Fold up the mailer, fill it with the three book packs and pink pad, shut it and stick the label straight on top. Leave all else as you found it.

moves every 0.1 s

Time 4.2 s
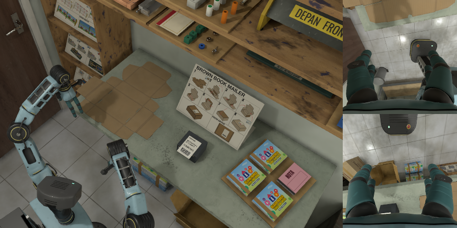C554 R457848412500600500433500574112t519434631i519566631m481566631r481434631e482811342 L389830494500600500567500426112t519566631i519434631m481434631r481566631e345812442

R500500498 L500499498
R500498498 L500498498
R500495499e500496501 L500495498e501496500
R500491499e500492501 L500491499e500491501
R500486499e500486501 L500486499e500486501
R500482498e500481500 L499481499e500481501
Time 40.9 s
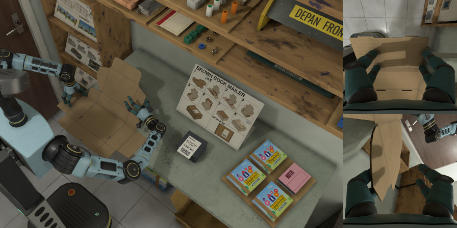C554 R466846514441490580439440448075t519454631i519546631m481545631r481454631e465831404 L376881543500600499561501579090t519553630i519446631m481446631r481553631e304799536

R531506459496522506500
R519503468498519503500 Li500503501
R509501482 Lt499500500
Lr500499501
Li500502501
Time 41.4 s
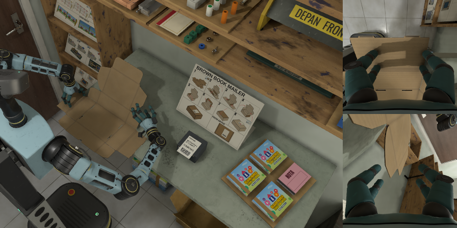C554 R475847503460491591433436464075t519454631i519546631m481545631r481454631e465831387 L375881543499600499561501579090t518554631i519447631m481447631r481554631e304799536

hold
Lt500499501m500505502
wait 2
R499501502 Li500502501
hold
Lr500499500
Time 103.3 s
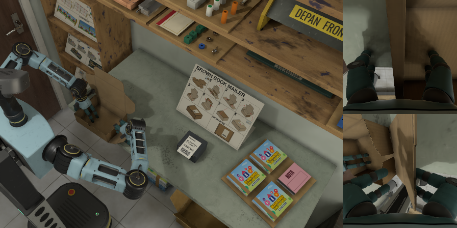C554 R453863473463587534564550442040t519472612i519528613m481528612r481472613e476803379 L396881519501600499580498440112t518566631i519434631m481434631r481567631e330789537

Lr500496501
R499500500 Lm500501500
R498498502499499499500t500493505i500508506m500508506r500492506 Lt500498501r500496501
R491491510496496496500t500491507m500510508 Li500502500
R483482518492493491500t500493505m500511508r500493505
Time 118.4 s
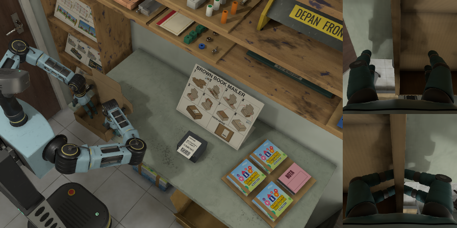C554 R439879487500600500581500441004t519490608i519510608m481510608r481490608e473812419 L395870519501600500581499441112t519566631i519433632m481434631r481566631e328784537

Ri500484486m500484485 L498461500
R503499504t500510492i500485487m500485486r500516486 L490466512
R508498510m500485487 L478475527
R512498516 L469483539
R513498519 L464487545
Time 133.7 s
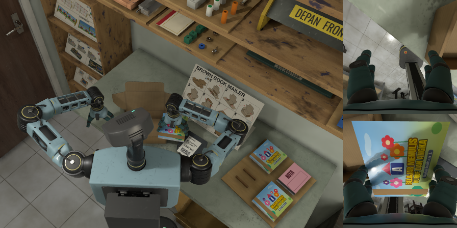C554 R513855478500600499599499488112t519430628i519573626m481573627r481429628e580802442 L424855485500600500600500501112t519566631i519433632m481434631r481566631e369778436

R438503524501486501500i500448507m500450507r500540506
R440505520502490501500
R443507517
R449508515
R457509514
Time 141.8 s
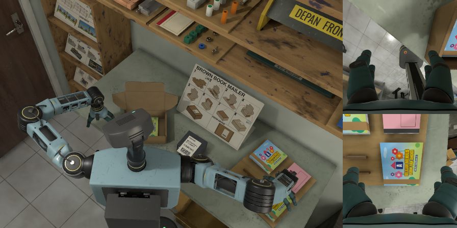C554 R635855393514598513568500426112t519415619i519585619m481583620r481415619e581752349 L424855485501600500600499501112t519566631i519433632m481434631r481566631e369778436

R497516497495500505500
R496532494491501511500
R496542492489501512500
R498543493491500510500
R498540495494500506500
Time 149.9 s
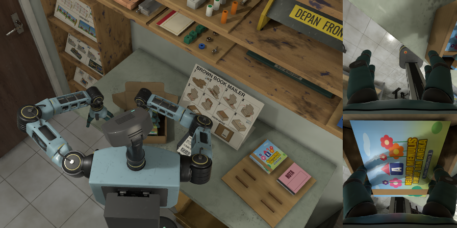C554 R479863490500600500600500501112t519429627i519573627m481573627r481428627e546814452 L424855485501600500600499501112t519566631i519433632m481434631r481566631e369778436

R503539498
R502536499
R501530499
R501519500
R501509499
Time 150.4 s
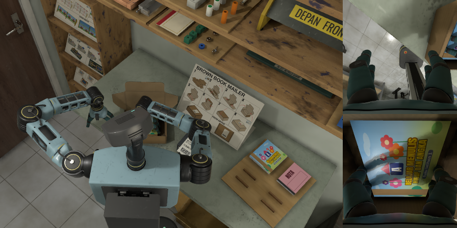C554 R480877490500600500600500501112t519429627i519573627m481573627r481428627e546819450 L424855485501600500600499501112t519566631i519433632m481434631r481566631e369778436

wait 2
Rt500522506i500465508m500464508r500532508
Rt500507503i500489505m500488505r500510504
Rt500499499i500501499m500501499r500499499
Rt500497498i500503498m500503498r500497498
Rt500496497i500504497m500504497r500496497
Rt500489494i500510494m500510493r500490494
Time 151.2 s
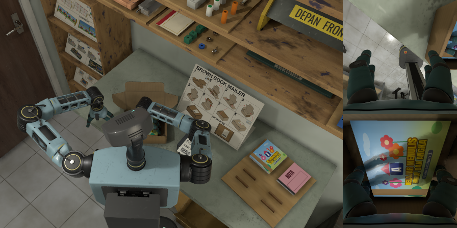C554 R480878490500600500600500501112t519424624i519577624m481577624r481423624e546819450 L424855485501600500600499501112t519566631i519433632m481434631r481566631e369778436

Rt500491495i500508495
Rm500506496r500494496
hold
hold
R501478497t500499499r500499499
R502458495
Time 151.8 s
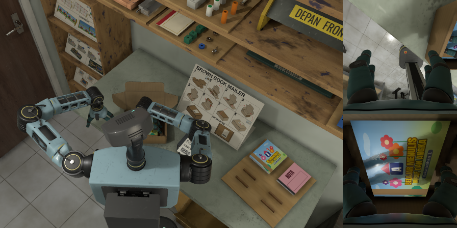C554 R480878490500600500600500501112t519416620i519584620m481584620r481416620e546818450 L424855485501600500600499501112t519566631i519433632m481434631r481566631e369778436

R508445493
R518446490e518486503
R538457486e536491495
R559471481499501500500
R574483476499506499500
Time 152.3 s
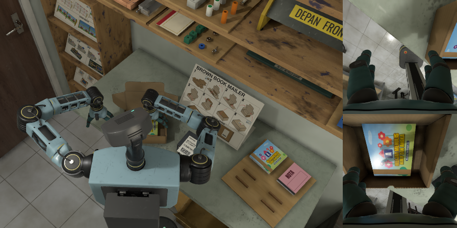C554 R490857486499600501600501501112t519416620i519585620m481584620r481417620e558813450 L424855485501600500600499501112t519566631i519433632m481434631r481566631e369778436

R580491471499512499500
R580495467499517499500
R579497465499520499500
R579498464498522499500
R579498464498523499500
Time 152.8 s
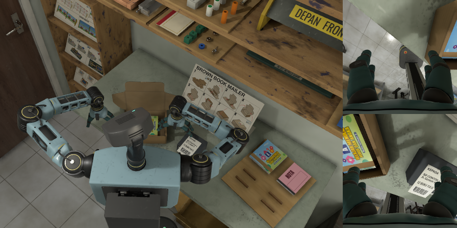C554 R522855474499600501598501478112t519416620i519585620m481584620r481417620e587811433 L424855485501600500600499501112t519566631i519433632m481434631r481566631e369778436

R579499464499522499500
R579499464499521499500
R579499464499519499500
R579499465499518499500
R579499465499518499500
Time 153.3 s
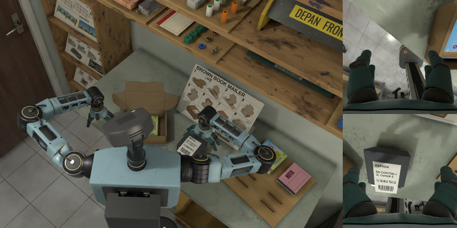C554 R555855460499600501587501451112t519416620i519585620m481584620r481417620e606796402 L424855485501600500600499501112t519566631i519433632m481434631r481566631e369778436

R579498466499518500500
R578498466499517500500
R579499468499516499500e490458449
R580499472500513499500e488469459
R581500475500510499500e490481469
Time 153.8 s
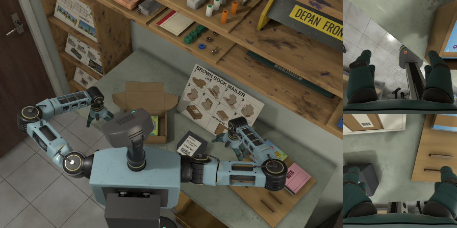C554 R588855448499600500573501432112t519416620i519585620m481584620r481417620e605775377 L424855485501600500600499501112t519566631i519433632m481434631r481566631e369778436

R582500477500507499500
R582501480500506499500
R580501492503504496500
R577500507506503492500
R574500522509502488500
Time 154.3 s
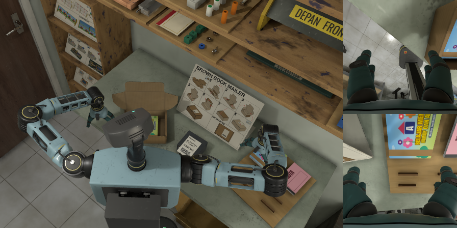C554 R622855444501600503567501426112t519416620i519585620m481584620r481417620e603773372 L425855485501600500600499501112t519566631i519433632m481434631r481566631e369778436

R569500530510501486500
R548500524508500489500
R525499514
R508499505
hold
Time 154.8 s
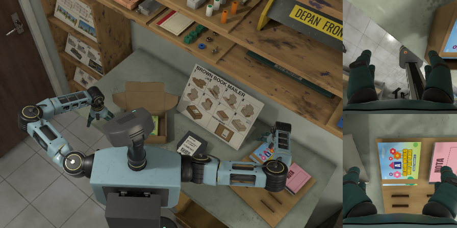C554 R641855452513598512567500426112t519416620i519585620m481584620r481417620e605777378 L425855485500600500600500501112t519566631i519433632m481434631r481566631e369778436

hold
hold
hold
hold
R497499500
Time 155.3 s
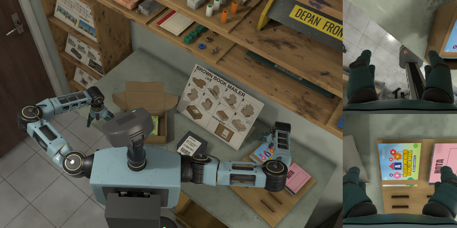C554 R641856452514598513567500426112t519416620i519585620m481584620r481417620e605777378 L425855485500600500600500501112t519566631i519433632m481434631r481566631e369778436

hold
hold
hold
hold
R496515497495500506500
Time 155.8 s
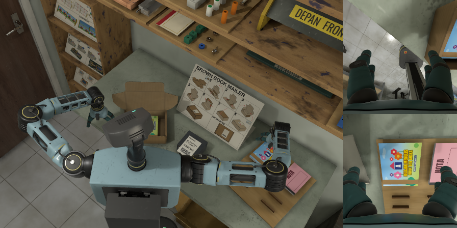C554 R641856453514598512567500426112t519416620i519585620m481584620r481417620e605777378 L425855485500600500600500501112t519566631i519433632m481434631r481566631e369778436

R493531494491500511500
R493541494490500512500
R495543495491500510500
R497540496
R497535497
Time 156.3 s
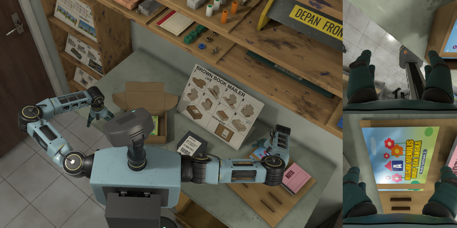C554 R639872451500600500567500426112t519416620i519585620m481584620r481417620e607785387 L425855485500600500600500501112t519566631i519433632m481434631r481566631e369778436

R498524498
hold
hold
R499500499
hold
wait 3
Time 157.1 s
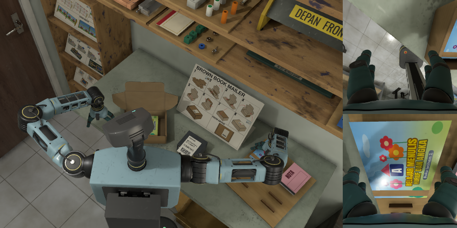C554 R638877450500600500567500426112t519416620i519585620m481584620r481417620e607787389 L425855485500600500600500501112t519566631i519433632m481434631r481566631e369778436

R499498499
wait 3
Rt500506504i500494503m500494504r500506504
Rt500512508i500488507m500488508r500512508
Rt500512508i500489507m500488508r500512508
Rt500513507i500488508m500487508r500513508
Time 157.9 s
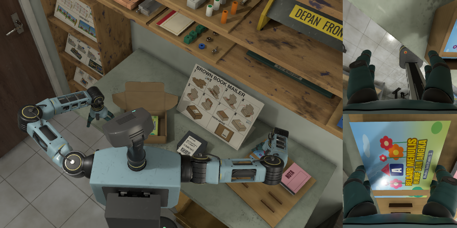C554 R638877450500600500567500426112t519426627i519576625m481576626r481426627e607787389 L425855485500600500600500501112t519566631i519433632m481434631r481566631e369778436

Rt500501501i500495503m500498501r500507503
Rt500510503i500486505m500483506r500515505
Rt500522506i500469508m500465509r500532507
Rt500531507i500455508m500451508r500546507
Ri500455508
Rm500452508
R500499498
R500490498
R499477498
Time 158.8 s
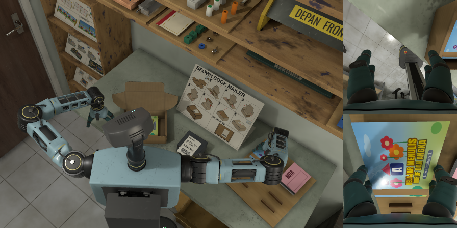C554 R638876450500600500567500426112t519429628i519574626m481574627r481429628e607787389 L425855485500600500600500501112t519566631i519433632m481434631r481566631e369778436

R499460499
R495449497
R479454489e496482475
R460465479
R445476474
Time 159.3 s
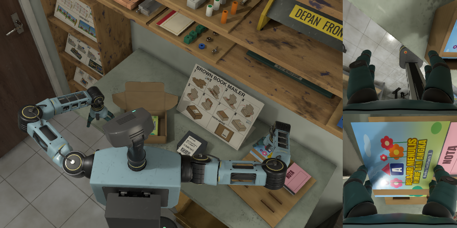C554 R635861449501600500567500426112t519429628i519574626m481574627r481429628e606779380 L425855485500600500600500501112t519566631i519433632m481434631r481566631e369778436

R437482475500499501500
R433488487500498501500
R430493501499496501500
R428496511499495501500
R428497515499495501500
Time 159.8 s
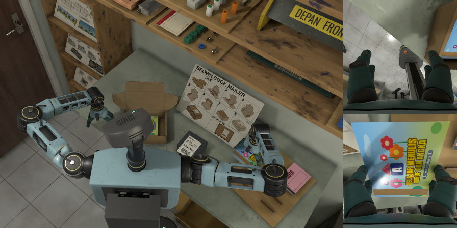C554 R607855444501600500570499428112t519429628i519574626m481574627r481429628e603772372 L424855485500600500600500501112t519566631i519433632m481434631r481566631e369778436

R428498516500494502500
R429498517500493502500
R429498520500491501500
R431499523500488501500
R432499526501486501500
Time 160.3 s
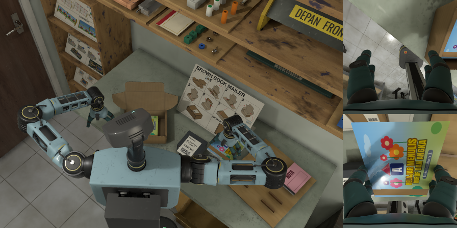C554 R577854451501600500577499437112t519429628i519574626m481574627r481429628e606780383 L424855485500600500600500501112t519566631i519433632m481434631r481566631e369778436

R432499527501485501500
R432499527501485501500e494552561
R432499527501485500500m500451508r500543507e486550565
R432499527501485500500e477544568
R433499527501484500500e469540567
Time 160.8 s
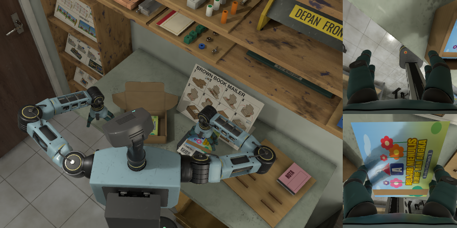C554 R552855462500600500588500453112t519429628i519574626m481574627r481429628e603800408 L425855485500600500600500501112t519566631i519433632m481434631r481566631e369778436

R433499527500483500500e462533566
R433499527501482500500e456529562
R433499527501481500500e452521558
R433500527501481501500e448516553
R433500527501481501500
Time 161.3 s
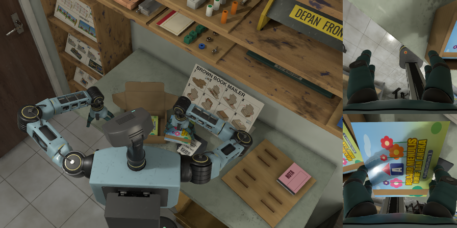C554 R522855474501600499598499479112t519429628i519574626m481574627r481429628e585812434 L424855485500600500600500501112t519566631i519433632m481434631r481566631e369778436

R433501527501481501500
R435502525501484501500
R438504522501487501500
R441506518
R445507515
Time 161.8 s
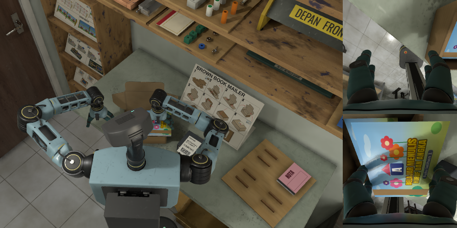C554 R495856484500600499600500500112t519429628i519574626m481574627r481429628e561813449 L424855485501600500600499501112t519566631i519433632m481434631r481566631e369778436

R452508514
R461508514
R476506509
R489503505
hold
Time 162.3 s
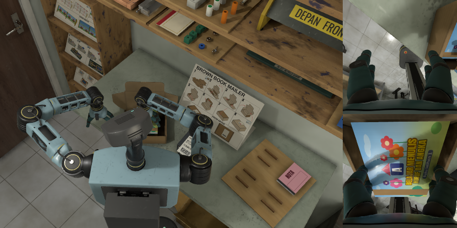C554 R479859489500600499600500501112t519429628i519574626m481574627r481429628e546813453 L424855485501600500600499501112t519566631i519433632m481434631r481566631e369778436

R501500500
hold
R501499499501500500500
hold
hold
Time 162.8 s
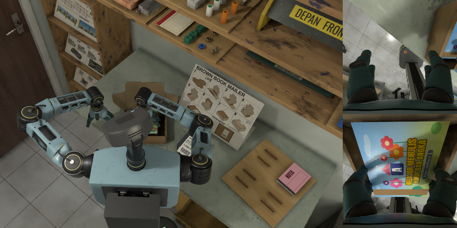C554 R479859489500600500600500501112t519429628i519574626m481574627r481429628e546813453 L424855485501600500600499501112t519566631i519433632m481434631r481566631e369778436

R502511499t500530507i500456508m500450508r500542507
R502523500
R502531500
R502532500
R501528500
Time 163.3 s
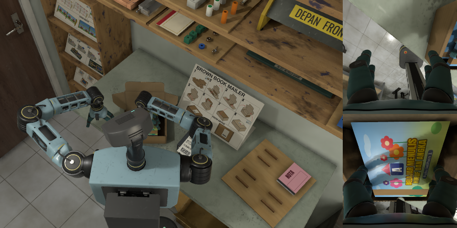C554 R479868490500600500600500501112t519429628i519574626m481574627r481429628e546816452 L424855485501600500600499501112t519566631i519433632m481434631r481566631e369778436

R501524499
R501515499
hold
R501502499
hold
hold
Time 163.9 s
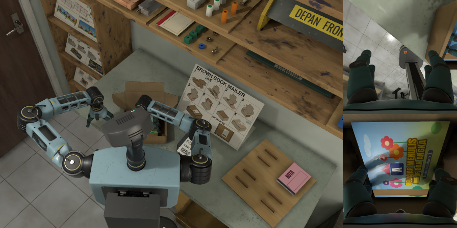C554 R479875490500600500600500501112t519429627i519574626m481574626r481429628e546818451 L424855485501600500600499501112t519566631i519433632m481434631r481566631e369778436

Rt500522506i500467508m500463508r500531507
Rt500507503i500489504m500488505r500510504
Rt500499499i500501499m500501499r500499499
Rt500497498i500503498m500503498r500497498
Rt500495497i500505497m500504497r500496497
Rt500489494i500510494m500509494r500489493
Rt500490494i500508495
Rt500494496i500504497m500505497
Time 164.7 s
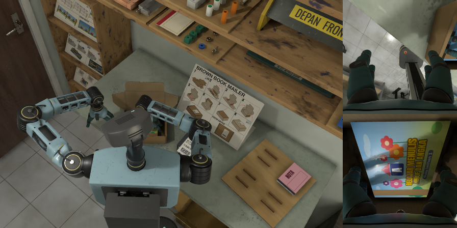C554 R479875490500600500600500501112t519417621i519584620m481584620r481418621e546818451 L424855485501600500600499501112t519566631i519433632m481434631r481566631e369778436

Rr500497498
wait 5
R503500498
hold
hold
hold
R501500499
hold
hold
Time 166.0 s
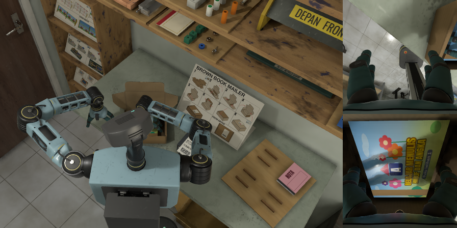C554 R480875490500600500600500501112t519417620i519583620m481585620r481417620e546818451 L424855485501600500600499501112t519566631i519433632m481434631r481566631e369778436

R501479497t500512508i500488508m500489507r500512508
R503459495e504489504
R514450491t500508505m500490506
R529454488i500498501m500496502r500503501
R549466483t500506502i500492503m500490504r500508503
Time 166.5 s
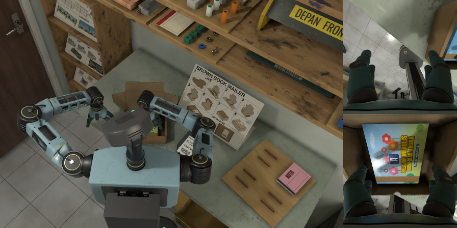C554 R483862488500600501600500501112t519427627i519572628m481574626r481428627e551815451 L424855485501600500600499501112t519566631i519433632m481434631r481566631e369778436

R565476480499501500500t500502501i500499501m500497502r500501501
R574486475499507500500t500505502i500491503m500492503r500508503
R577492470499514499500t500510504i500482506m500484506r500518506
R577496467499519499500t500497499i500501499m500502499r500498499
R577498465498521499500t500495498i500508497
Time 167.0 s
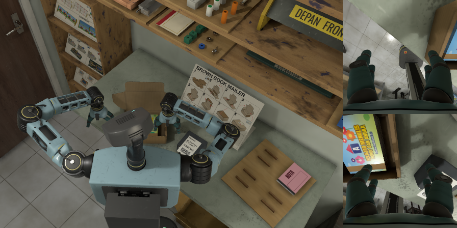C554 R512855478499600502599501489108t519435631i519560632m481562632r481440632e578813440 L424855485501600500600499501112t519566631i519433632m481434631r481566631e369778436

R577498465498522499500
R577499465498522499500
R577499465499521499500
R577499465499519499500m500501500
R576499465499518499500
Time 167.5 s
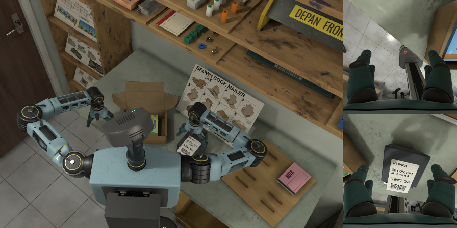C554 R541855466499600501592501462112t519429628i519571628m481571628r481430628e601803413 L424855485501600500600499501112t519566631i519433632m481434631r481566631e369778436

R576499466499517499500
R576499466499518500500
R576499467499517500500
R576498467500516499500
R576498468501514498500
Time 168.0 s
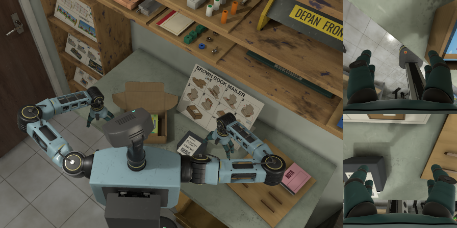C554 R576855452499600500579501438112t519429628i519571628m481571628r481430628e607781384 L424855485501600500600499501112t519566631i519433632m481434631r481566631e369778436

R577499469502511497500e486466456
R577499471503507497500
R577499472503504496500
R578499472503503495500
R578500473503503495500
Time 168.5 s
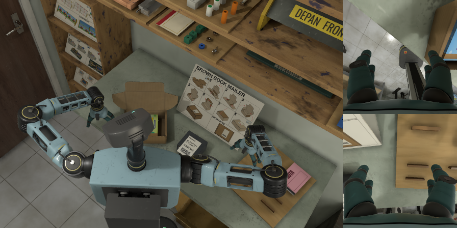C554 R608855441503600504572501430112t519429628i519571628m481571628r481430628e601769369 L424855485501600500600499501112t519566631i519433632m481434631r481566631e369778436

R578500473503502495500e495498487
R577500473504502495500e498503491
R577500472504502495500e500507494
R577500472504502495500
R577500473503502495500
